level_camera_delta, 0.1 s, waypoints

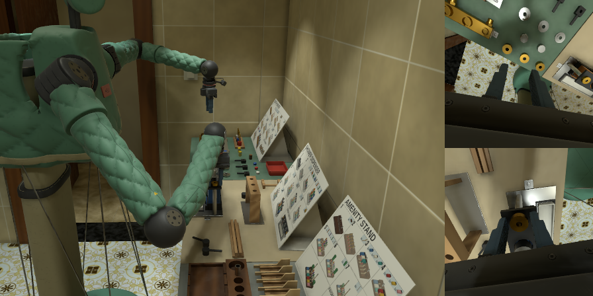R -23 683 1415, 0 100 0, -99 0 -14, 36. L -61 524 1954, 0 100 0, 32 0 -95, 35. Base. Camera 835, 0 35 94, 100 -1 0

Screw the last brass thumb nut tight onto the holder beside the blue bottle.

R500500500500453500500 L500500500 B500500500
